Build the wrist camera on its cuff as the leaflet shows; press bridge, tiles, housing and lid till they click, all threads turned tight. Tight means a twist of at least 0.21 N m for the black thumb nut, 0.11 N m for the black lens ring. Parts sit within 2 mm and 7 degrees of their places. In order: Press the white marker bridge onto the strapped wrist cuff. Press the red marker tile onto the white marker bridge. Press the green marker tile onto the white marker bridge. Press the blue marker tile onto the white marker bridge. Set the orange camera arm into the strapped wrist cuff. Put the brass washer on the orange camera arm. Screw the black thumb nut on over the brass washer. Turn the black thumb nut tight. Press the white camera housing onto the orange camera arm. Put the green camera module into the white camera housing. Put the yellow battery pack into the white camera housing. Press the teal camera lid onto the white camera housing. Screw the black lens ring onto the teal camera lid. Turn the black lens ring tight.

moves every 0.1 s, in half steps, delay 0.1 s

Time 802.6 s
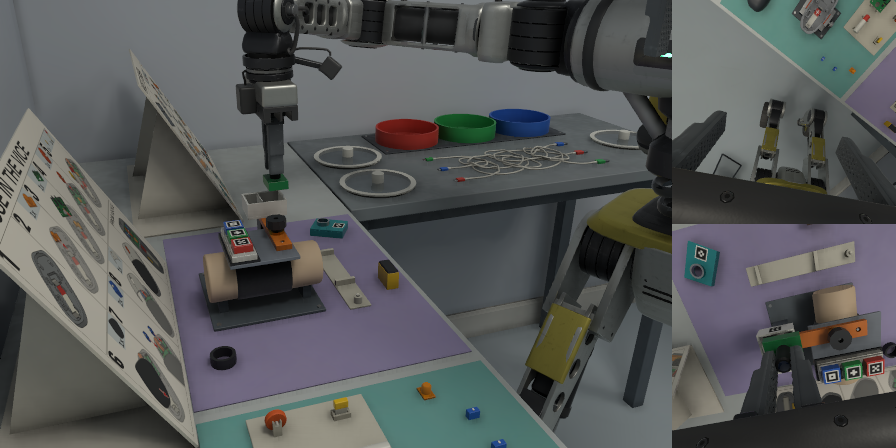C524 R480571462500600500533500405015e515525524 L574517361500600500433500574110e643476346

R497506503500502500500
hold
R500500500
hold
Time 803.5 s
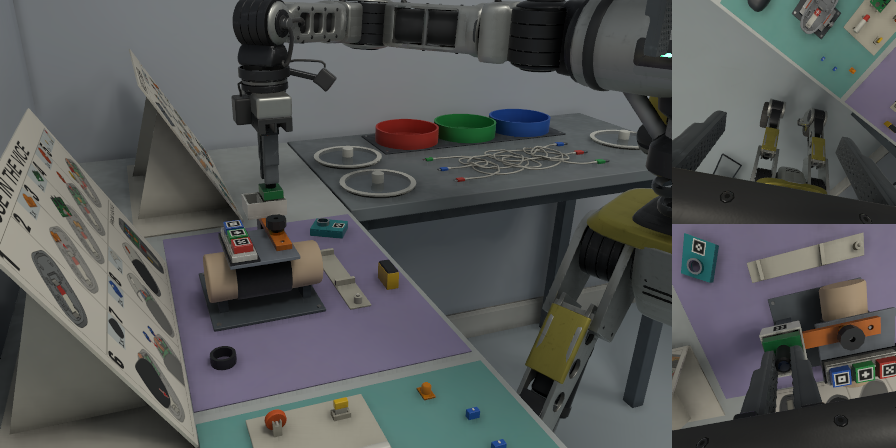C524 R478574463500600500532500405015e515526524 L574517361500600500433500574110e643476346

R500512500
R500514500
R500514500
R500514500
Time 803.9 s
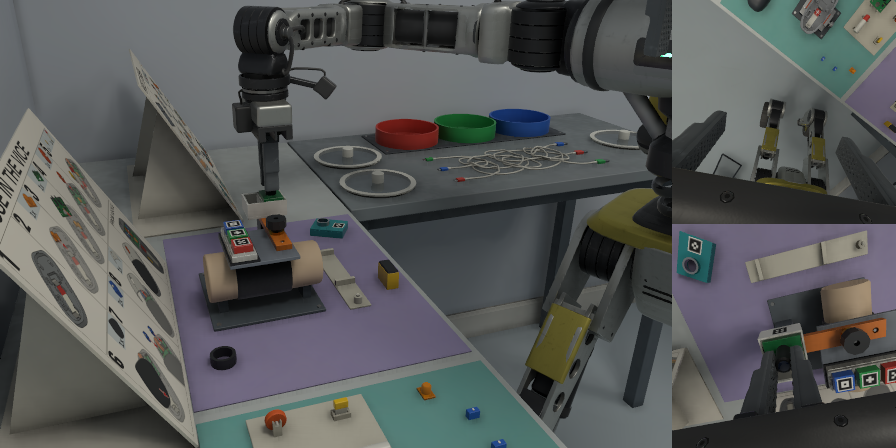C524 R478578463500600500532500405015e515526524 L574517361500600500433500574110e643475346

R500514500
hold
R500502500
hold
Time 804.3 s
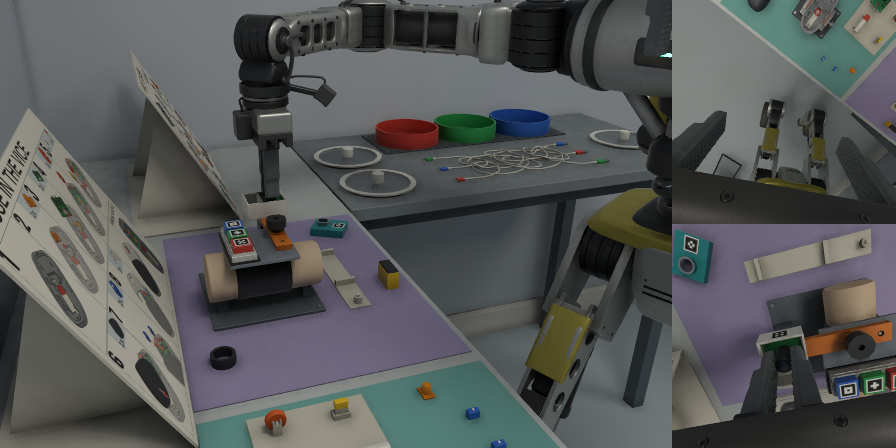C524 R478579463500600500532500405015e516527525 L574517361500600500433500574110e643475346

hold
R500500500500500500510
R500500500500500500508
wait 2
R500494500
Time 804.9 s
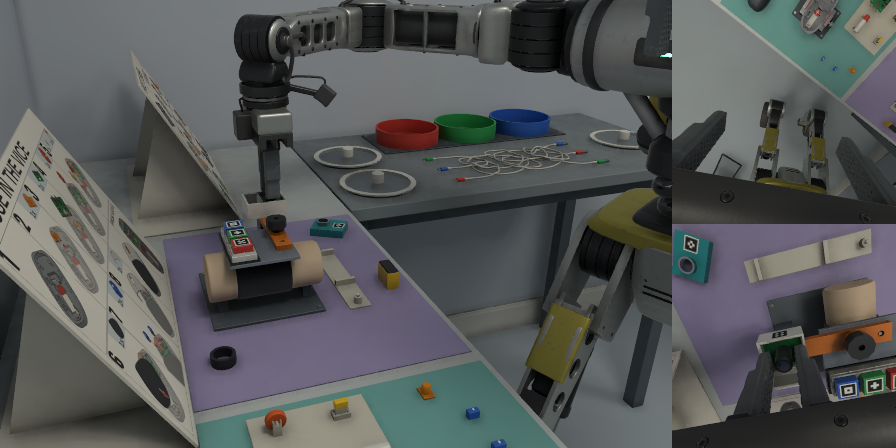C524 R478579463500600500532500405023e516527525 L574517361500600500433500574110e643476346

R500482500
R508468496
R521454495
R542464490500500500532
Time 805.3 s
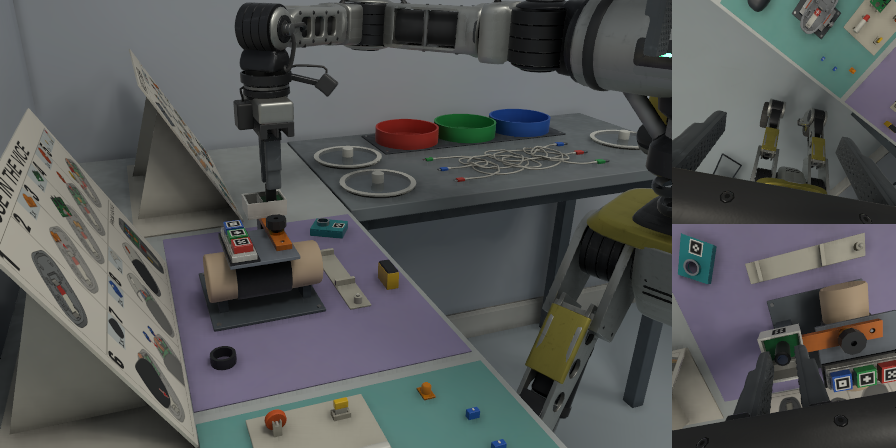C524 R480573462500600500532500405023e516526525 L574517361500600500433500574110e643476346

R563494485
R577524482501502498500
R580542480
R577552482
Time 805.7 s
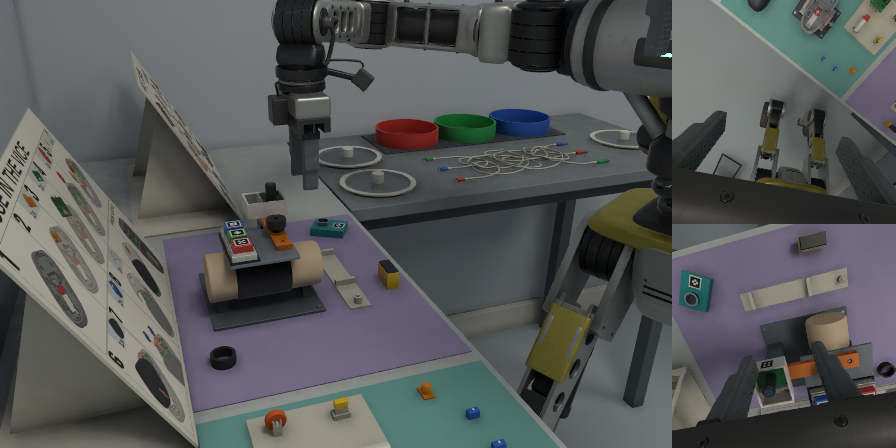C524 R495576459500600500531500405055e517526527 L574517361500600500433500574110e643476346

R577554482500502500500e499502502
R575554481e495502496
R576554479e492506488
R568554483e488510485
